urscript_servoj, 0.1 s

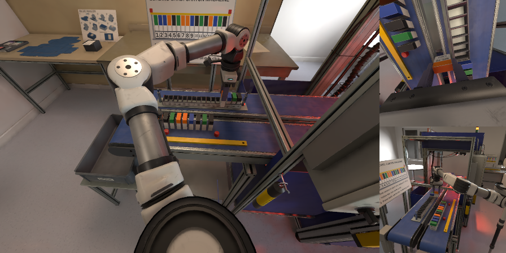R joints -35 111 89 86 70 92 -143, 783 -98 1013, 0 1 -100, 100 2 0, 43. Torso joints 605. Base. Camera 248 7 1394, 66 5 -75, 8 -100 0
servoj([-0.6086, 1.9296, 1.5584, 1.5090, 1.2163, 1.6096, -2.5007])
rq_move(156)
set_torso([0.605])
set_base([0.000, 0.000, 0.0000])

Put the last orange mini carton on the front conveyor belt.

servoj([-0.7255, 1.9407, 1.5254, 1.7137, 1.1931, 1.5711, -2.5782])
rq_move(169)
